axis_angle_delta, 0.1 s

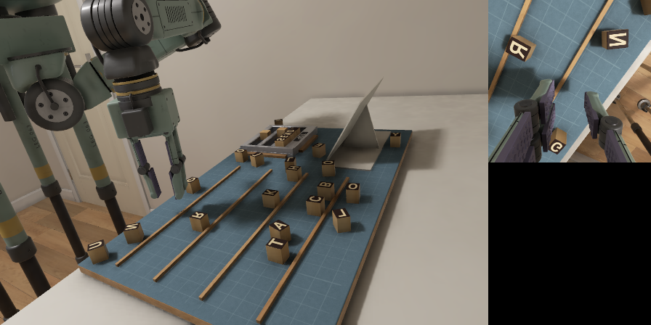R 569 -128 77, 0 1 -100, -94 -33 0, 30. Base. Camera 893 -506 295, -40 83 -39, 92 36 -16

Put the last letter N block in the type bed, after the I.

position: -1.8 -4.9 0.0; rotation: -0.11 -0.05 0.99 4.5
base: 0.0 0.0 0.0
